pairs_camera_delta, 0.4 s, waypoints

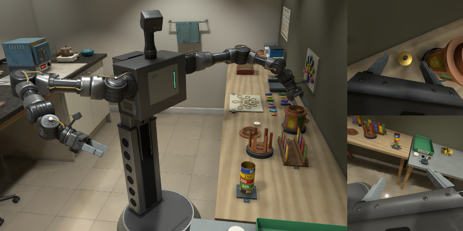R -263 131 1103, 90 42 8, 7 2 -100, 110. L 766 -48 1782, 44 89 -9, -75 31 -59, 85. Base. Camera 1673, -5 -91 -42

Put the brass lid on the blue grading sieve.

R: position x=-1 y=+0 z=+0 | L: position x=+1 y=+14 z=-1 rotation rx=-0.1 ry=+0.0 rz=-0.2
